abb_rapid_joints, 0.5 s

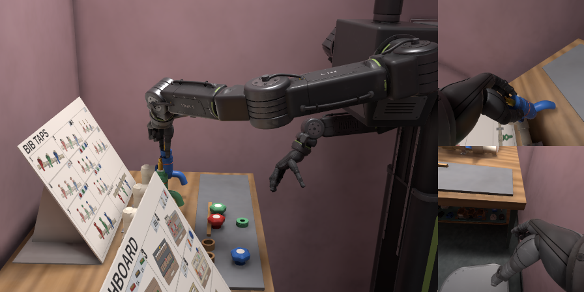R joints -54 2 10 136 24 -55 30, 207 -198 -25, -3 54 -84, 84 -44 -31, 81, tips 13 -10 103, 18 89 104, 3 90 105, -11 90 102, -24 88 86. L joints 77 4 -85 52 102 -56 -45, 586 -90 140, 0 0 -100, -11 99 0, 26, tips 15 -18 105, 21 -57 106, 4 -56 105, -8 -34 49, -18 -35 44. Torso joints 760. Camera 573 1099 570, -11 -94 -33, -99 10 3
T_ROB_R: MoveAbsJ [-54.0,2.3,9.9,135.7,24.1,-54.6,30.2], vmax, fine, tool0;
T_ROB_R: g_MoveTo 80.6;
T_ROB_R: Set_thumb [12.6,-10.4,103.3];
T_ROB_R: Set_index [17.7,89.0,104.3];
T_ROB_R: Set_middle [3.3,89.6,105.3];
T_ROB_R: Set_ring [-10.5,89.9,102.2];
T_ROB_R: Set_little [-23.7,87.8,85.8];
T_ROB_L: MoveAbsJ [76.6,4.3,-85.4,52.2,102.4,-55.7,-44.6], vmax, fine, tool0;
T_ROB_L: g_MoveTo 26.0;
T_ROB_L: Set_thumb [15.5,-17.9,104.6];
T_ROB_L: Set_index [20.6,-57.5,106.1];
T_ROB_L: Set_middle [4.2,-55.6,105.2];
T_ROB_L: Set_ring [-8.1,-34.2,48.6];
T_ROB_L: Set_little [-18.4,-34.8,44.2];
Set_torso [759.7];

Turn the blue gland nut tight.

T_ROB_R: MoveAbsJ [-54.0,2.3,9.9,135.8,24.1,-54.8,30.3], vmax, fine, tool0;
T_ROB_L: MoveAbsJ [85.6,7.3,-102.9,75.4,59.2,-50.1,54.0], vmax, fine, tool0;
T_ROB_L: g_MoveTo 36.0;
T_ROB_L: Set_thumb [13.4,-15.4,104.6];
T_ROB_L: Set_index [19.6,-63.6,105.2];
T_ROB_L: Set_middle [4.5,-63.2,105.3];
T_ROB_L: Set_ring [-8.1,-33.6,51.7];
T_ROB_L: Set_little [-17.4,-32.8,48.2];
